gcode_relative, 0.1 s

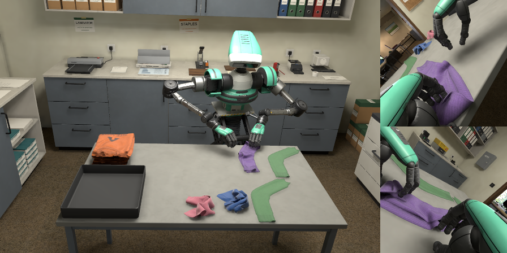R 475 -210 55, 29 25 -93, 69 61 38, 20, tips 15 29 124, 21 65 125, 4 65 125, -12 65 121, -28 68 110. L 439 -47 21, 16 -15 -98, -72 66 -22, 45, tips 14 -17 124, 21 -76 125, 4 -77 125, -13 -77 122, -27 -79 110. Base. Camera 2064 -936 1012, -86 25 -44, 26 96 3

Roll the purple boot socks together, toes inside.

T1 G91 G1 X0.0 Y0.0 Z0.0 A0.0 B0.0 C0.0 S20.7
T2 G91 G1 X1.3 Y-1.5 Z1.0 A0.0 B0.0 C0.0 S33.5
T2 M100 (thumb) 0.0 -7.0 -1.0
T2 M100 (index) 0.0 3.4 -1.0
T2 M100 (middle) 0.0 1.3 0.0
